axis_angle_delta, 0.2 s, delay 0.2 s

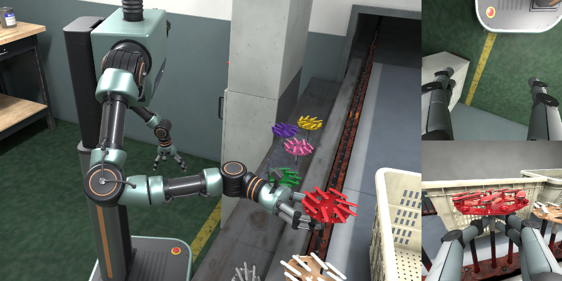R 581 -559 1124, 84 -54 0, -54 -84 0, 8, tips 0 -12 145, 12 12 147, -12 12 147. L 99 302 619, 10 7 -99, -99 3 -10, 126, tips 0 75 146, 12 -74 147, -12 -74 147. Base. Camera 356 -1225 1714, -4 86 -52, 100 6 3

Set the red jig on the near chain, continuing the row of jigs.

right position: 0.4 -0.2 -0.4; gripper: 0.0; thumb: 0.0 1.4 -0.6; index: 0.0 -1.3 -0.5; middle: 0.0 -1.3 -0.5
left position: 0.0 0.0 0.0; rotation: -0.82 -0.57 -0.04 0.1
base: 0.0 0.0 0.0
